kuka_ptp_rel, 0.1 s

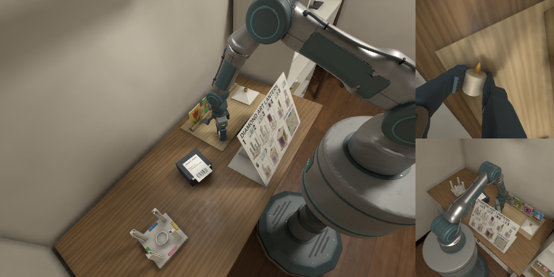R joints -6 63 95 0 22 132, 588 60 24, 0 0 -100, 82 -58 0, 35. Torso joints 330. Base. Camera 178 533 823, 44 -40 -80, -76 -65 -9

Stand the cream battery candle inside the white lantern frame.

PTP_REL {A1 -0.16, A2 -0.87, A3 0.49, A4 -0.02, A5 0.40, A6 -1.07}
GRIP(29.5)
